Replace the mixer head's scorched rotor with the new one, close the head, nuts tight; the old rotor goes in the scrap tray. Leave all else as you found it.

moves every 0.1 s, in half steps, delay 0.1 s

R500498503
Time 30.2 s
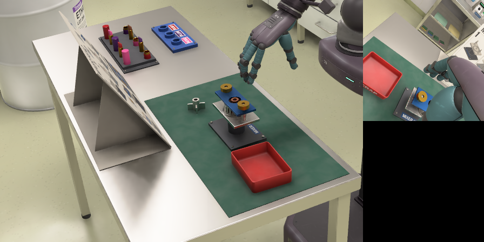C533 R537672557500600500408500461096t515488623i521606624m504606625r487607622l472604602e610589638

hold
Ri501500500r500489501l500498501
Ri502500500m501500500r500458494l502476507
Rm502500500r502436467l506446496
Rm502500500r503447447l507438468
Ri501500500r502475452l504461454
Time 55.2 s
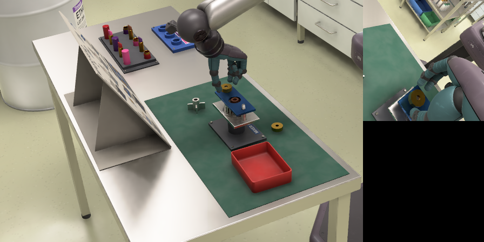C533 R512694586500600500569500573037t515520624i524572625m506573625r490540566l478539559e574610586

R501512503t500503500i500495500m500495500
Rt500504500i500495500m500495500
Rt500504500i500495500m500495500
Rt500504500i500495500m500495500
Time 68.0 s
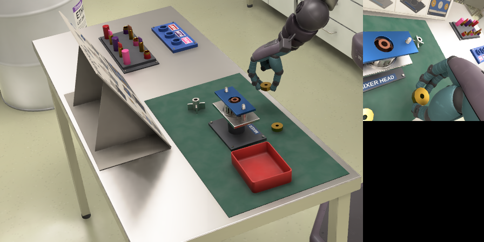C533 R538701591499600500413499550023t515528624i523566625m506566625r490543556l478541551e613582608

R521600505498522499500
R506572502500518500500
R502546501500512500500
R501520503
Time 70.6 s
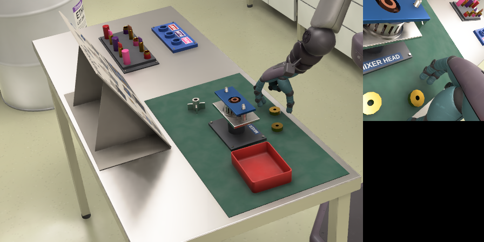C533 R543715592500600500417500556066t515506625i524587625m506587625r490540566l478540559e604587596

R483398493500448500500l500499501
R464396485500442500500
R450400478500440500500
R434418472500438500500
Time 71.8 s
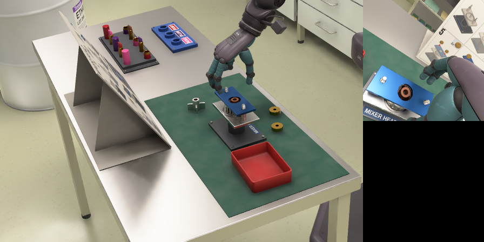C533 R516692580500600500406500466066t515506625i524587625m506587625r490540566l478539560e604583619

R495520497
hold
hold
R502500501
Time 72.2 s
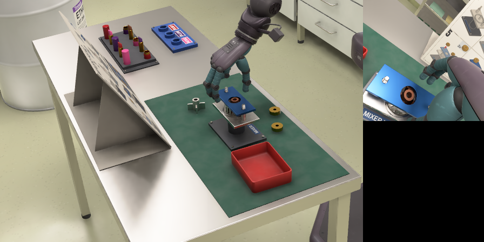C533 R514696579500600500407500463066t515506625i524587625m506587625r490540566l478539560e598585620

R502500501500498500500t500504500i500495500m501495500
R502506501
R501510503i500495500m500495500
R501516503t500503500i500495500m500495500
R501516503t500503500i500495500m500495500
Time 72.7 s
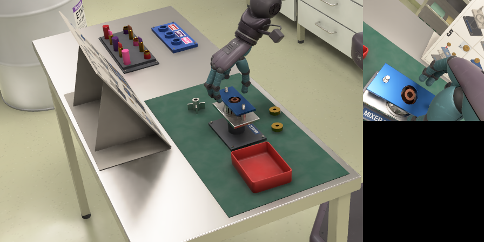C533 R514697579500600500408500462058t515509625i524583625m507583625r490540566l478539560e597585620

Rt500503500i500495500m500495500
R502504501t500504500i500495500m500495500
Rt500504500i500495500m500495500
Rt500499500i500499500m500499500
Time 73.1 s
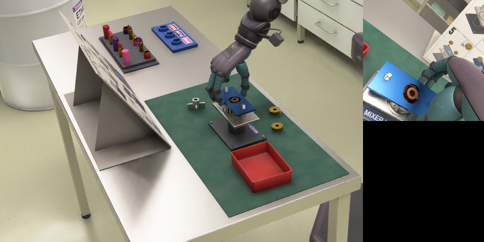C533 R514699579500600500408500462050t515512625i524577625m506577625r490540566l478539560e596586620

Rt501511499i500496499m500496499r500500499l501501499
Rt501522496i499491498m500491497r500500497l501500497
Rt502531493i499487497m499487496
Rt502528494i499487498r500500497l501500497
R502488501t502530493i499484497m499484495r500500497l501501497
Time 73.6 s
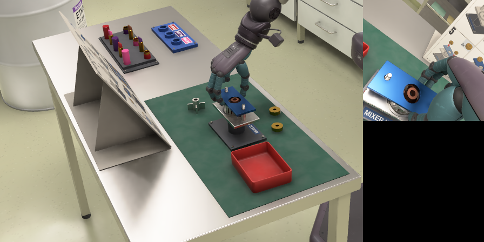C533 R514699579500600500408500462046t515514624i524576625m506576625r490540564l479539557e595586619

R502474501r500500497
R502448501m500484496r500500497l500500498
R505428503500502500500i498484497r500500497l500500498
R517432507500508500500
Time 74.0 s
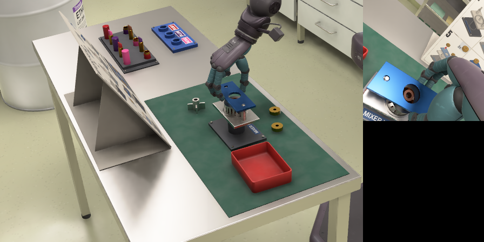C533 R514694578500600500408500462046t515514624i524575625m506575625r490540560l479540554e598585621

R537452513500516500500r500501497l500501498
R568478520500530500500
R592496529500540500500
R602518531500544500500r499501499l500501499
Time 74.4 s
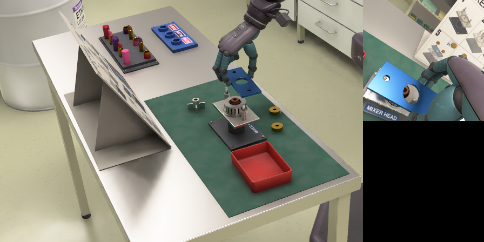C533 R521687581500600500404500473046t515514624i524575625m507575625r490541557l479540552e609581620

R598538531500544500500
R586560527500540500500
R567578522500532500500r500502499
R549592517500524500500
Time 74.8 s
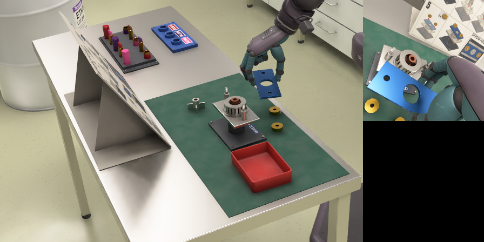C533 R538694586500600500400500498046t515514624i524575625m507575625r490541557l478541551e621579617

R528598509e435518439
R512596504e420524440
R504582501
R502564501
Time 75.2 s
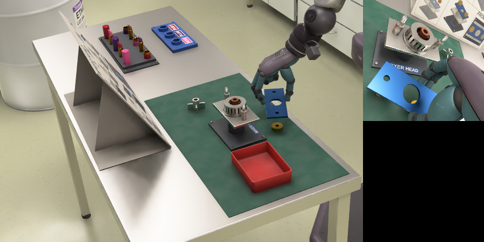C533 R542710587500600501400500505046t515514624i524575625m507575625r490543556l478541551e613582608

R502544501
R500528500
hold
hold
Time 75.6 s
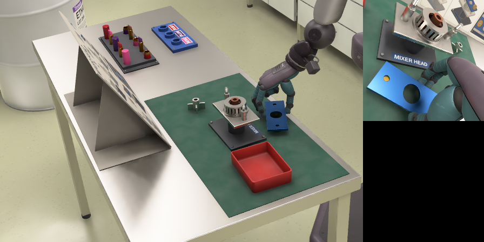C533 R542718587500600500400500505046t515514624i524575625m507575625r490543556l478541551e602586603

hold
Rt502529494i499485497m499486496
Rt501514498i499493499m500493498
Rt500499500i500501500m501500500
Rt500498500i500502500m500502500
Rt500496500i500505500m500504500
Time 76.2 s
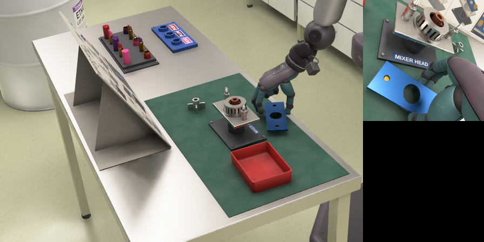C533 R542719587500600500400500505048t515513625i524576625m507576625r490543556l478541551e601586603

Rt500491500i500512500m499512500r500499502l500499502
R502500501t500489500i500513500m500515500r500499504l501497503
Rt500493500m500511500r500497505l500498505
Rt500498500m500504500r500499506
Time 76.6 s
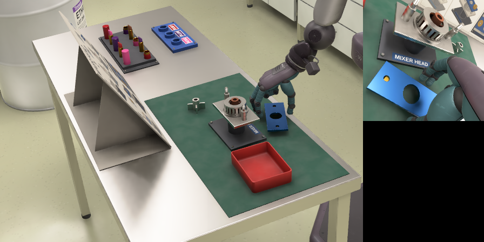C533 R542718587500600500400500505067t515505625i524586626m506586626r490542558l478540553e602586603

Rt500501500i500501500r500500504l500500502
Rr500501503l501500502
Rr500500502
R502498504r500500502l501500502
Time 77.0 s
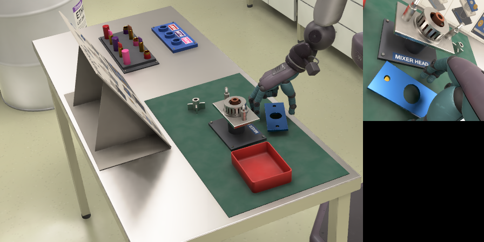C533 R542719587500600500400500505073t515503625i524590626m506591626r490541563l478539557e601586603

R502492504l500500502
R502482504r500499501
R497460501
R491436499500502500500
R481414492
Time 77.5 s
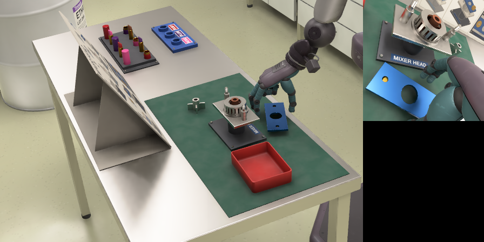C533 R542716587500600501400500506073t515503625i524590626m506591626r490540566l478539559e604585604

R475406487
R465402483498502499500
R454402478
R447410475
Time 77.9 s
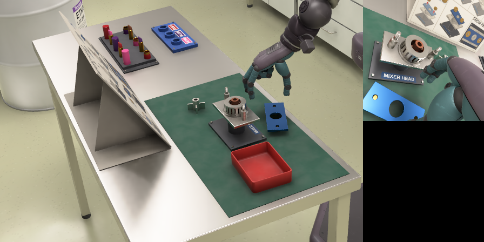C533 R539703586499600500400499507073t515503625i524590626m506591626r490540566l478539559e616581611

R442432472500502500500
R439456472
R437480471500502500500
R440500474
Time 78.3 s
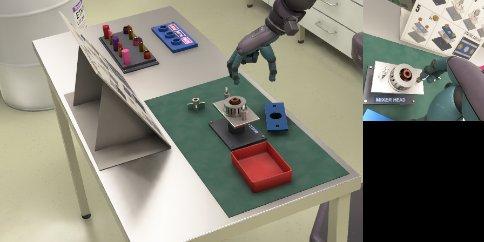C533 R529688581500600500400500508073t515503625i524590626m506591626r490540566l478539559e616580614

R449524479500502500500
R460542484
R472556488
R483552493
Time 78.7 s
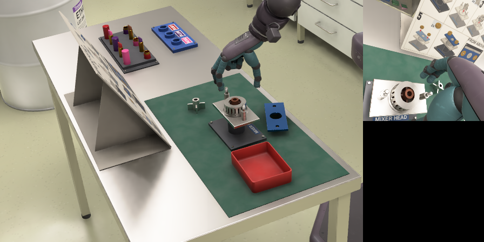C533 R518690576500600500400500509073t515503625i524590626m506591626r490540566l478539559e607583608

R492534497
hold
hold
hold
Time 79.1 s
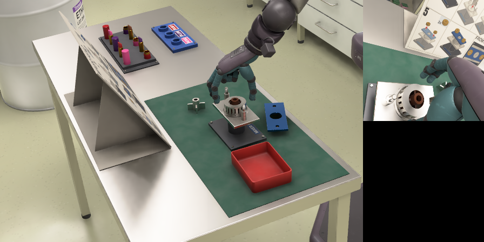C533 R516697575500600500400500509073t515503625i524590626m506591626r490540566l478539559e602586603

R501508503t500504500i500496500m500496500
R501516503m500495500
R501520503i500496500e486508493
R502520501t500504500i500495500m500495500
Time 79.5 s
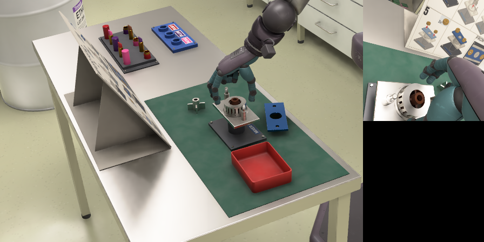C533 R516699575500600500400500509067t515505625i524588626m506588626r490540566l478539559e602586602

R502516501m500495500
R501512503t500504500i500495500m500495500
Rt500503500i500495500m500495500
Rt500504500i500495500m500494500
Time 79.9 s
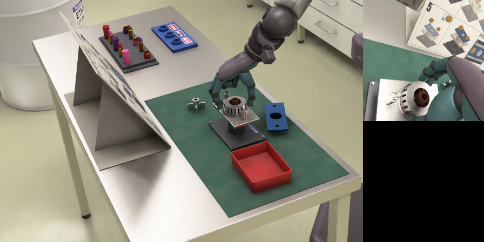C533 R516702575500600500400500509058t515509625i524583626m506582626r490540566l478539559e600587601

Rt500504500i500495500m500494500
Rt500499500i500495500m500497500
Ri500495500m500500499
R503496502t500505500i500498500m500497499
R503488502500502500500t501516498i499496499m500493498r500501498l501501498
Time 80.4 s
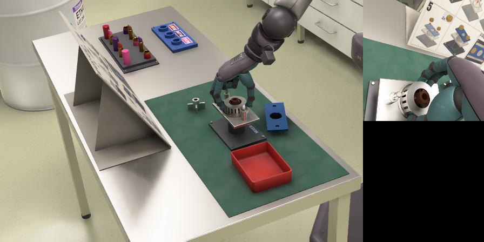C533 R516702575500600500400500509052t515510625i524577626m506577626r490540566l478539559e600587601

R503474502500504500500t501524496i499492498m500489497r500500497
R502446501500506500500t501523496i499490498m500489497l501500497
R501422506500508500500t501523496i499488498m500487497r500500497l500500498
R500420517500510500500r500500497l500500498
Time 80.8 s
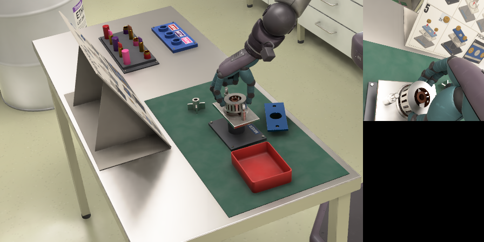C533 R516700575500600500401500511049t515513624i524577625m506577625r490540564l479540558e602586603

R501436534500514500500r500500497l500500498
R500464560500516500500r500500497l501501498
R498484584500518500500
R499496604500520500500r500501497l500501498
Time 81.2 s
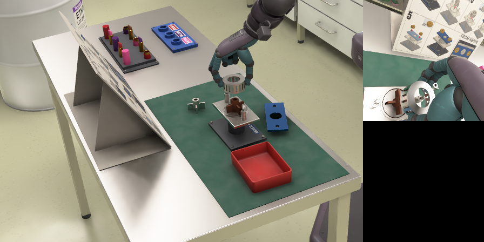C533 R516688578500600500402500517049t515513624i524576625m507577625r490540560l479540555e608583609

R499500611500522500500
R499508611500524500500
R499522604500524500500r499501499l500501498
R500554585500522500500
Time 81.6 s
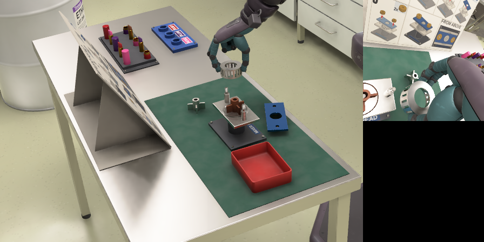C533 R515687598500600500405500531049t515513624i524576625m507577625r490541557l479541553e610582612

R501584562500520500500
R501608534500518500500r500501499
R501614516500516500500
R502608504500512500500e428550414
